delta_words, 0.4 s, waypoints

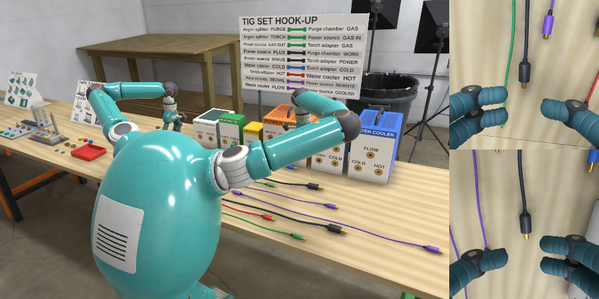R 281 605 1129, 11 99 -5, 44 -1 90, 29, tips 0 -24 129, 12 22 131, -12 23 131. L -297 607 1394, -11 99 6, -44 0 -90, 30, tips 0 24 130, 12 -23 130, -12 -23 130. Base. Camera 762, -3 44 90, 100 7 0

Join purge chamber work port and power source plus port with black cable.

R right 5 down 21 near 2 open 11t500495500i500506500m500505500 L left 26 down 39 away 13 open 10t500505500i500495500m500494500 B500500500
